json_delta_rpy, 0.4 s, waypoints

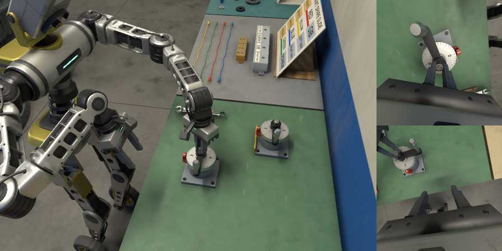R 408 -169 1072, 38 6 -92, 15 -99 0, 58. L 555 -8 989, 0 1 -100, -90 44 0, 16. Base. Camera 798 -647 1780, -29 64 -71, 93 37 -4

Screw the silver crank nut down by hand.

{"right": {"position": {"x": -0.2, "y": -0.4, "z": -0.3}}, "left": {"position": {"x": -0.1, "y": -2.5, "z": 0.4}, "rotation": {"roll": -0.2, "pitch": 0.0, "yaw": -49.9}, "grip": 0.00}, "base": {"forward": 0.5, "left": 0.0, "turn_left": 0.0}}
